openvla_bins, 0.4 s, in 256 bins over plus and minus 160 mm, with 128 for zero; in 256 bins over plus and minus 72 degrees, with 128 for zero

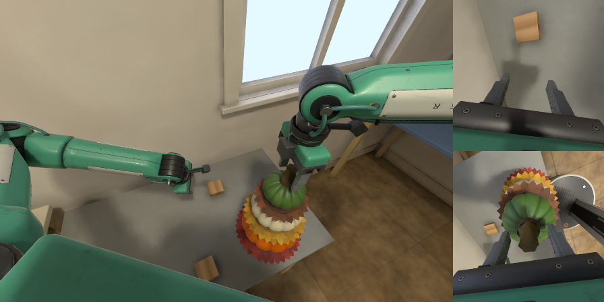R 153 55 439, 0 69 72, 19 71 -68, 62. L -145 129 728, 8 38 92, -1 92 -38, 61. Base. Camera 791, 0 -69 -72

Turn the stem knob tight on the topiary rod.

145 99 82 132 127 129 144 128 128 128 128 128 128 142 128 128 128
